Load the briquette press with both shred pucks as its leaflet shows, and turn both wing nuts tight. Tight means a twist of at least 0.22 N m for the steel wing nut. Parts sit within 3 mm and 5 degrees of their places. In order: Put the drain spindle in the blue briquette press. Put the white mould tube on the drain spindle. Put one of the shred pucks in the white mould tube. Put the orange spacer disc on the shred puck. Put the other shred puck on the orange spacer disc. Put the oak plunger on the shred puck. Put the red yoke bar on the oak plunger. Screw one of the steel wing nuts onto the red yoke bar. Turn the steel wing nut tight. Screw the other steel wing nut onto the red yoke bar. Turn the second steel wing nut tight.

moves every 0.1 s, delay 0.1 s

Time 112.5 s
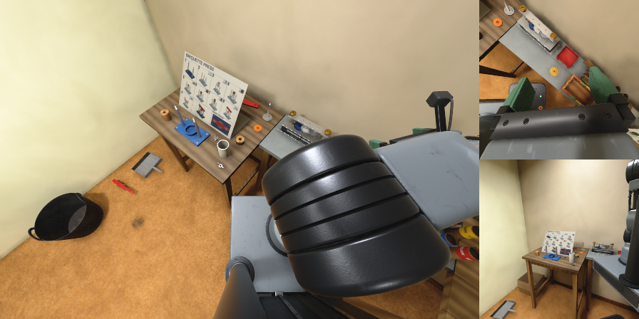C562 R603595316510572568595473515094e520536256 E500562

R457503534499497505500
R456502533499497505500
R455502533499498505500
R455502533500498505500
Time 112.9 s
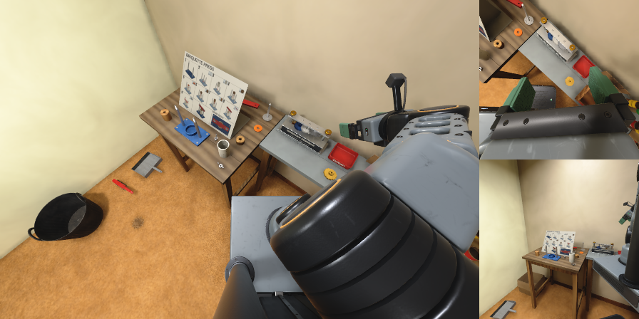C562 R586597332500574567596482520094e523537248 E500562

R456502532500497505500
R456502532500497505500
R455502533500498506500
R455502533500498506500
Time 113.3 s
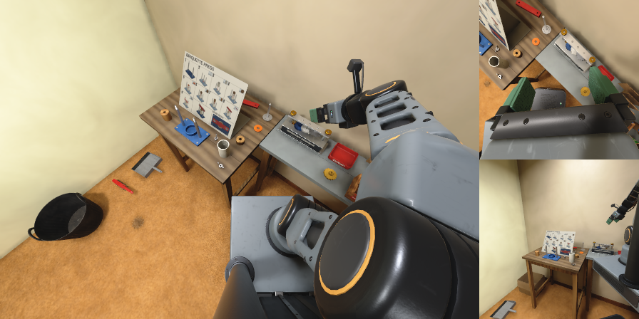C562 R567598347493575566597489523094e531536244 E500562

R456501532500497505500
R460501529500497505500
R466501525500498504500
R475500518500499503500
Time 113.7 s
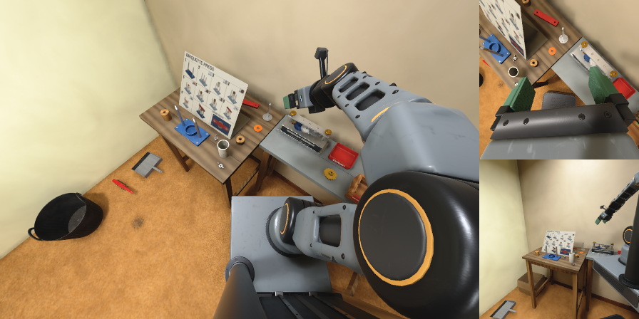C562 R549599361485575565596497526094e539534251 E500562

R483499512500499503500
R491499505
hold
hold
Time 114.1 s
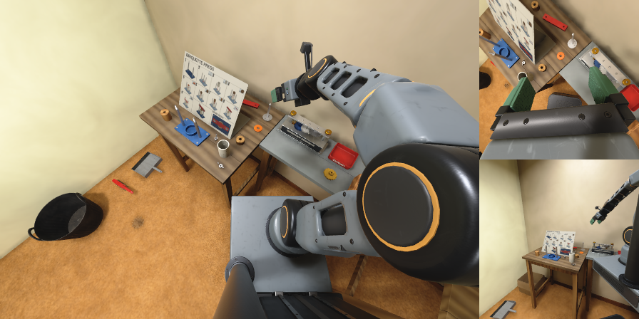C562 R541600367481575564596500527094e541533256 E500562

R500500500
hold
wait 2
B500500501
B500500506
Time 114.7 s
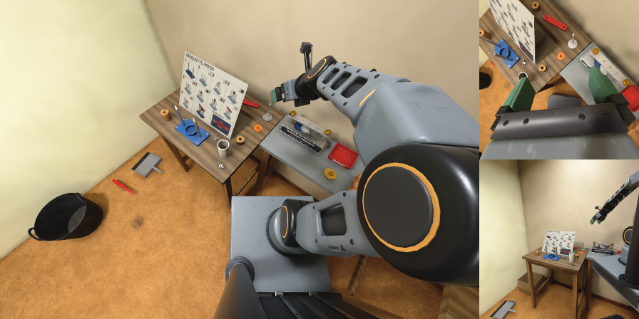C562 R541600367481574564596501528094e541533256 E500562

B500500512
B500500519
B500500526
R499500500 B500500532
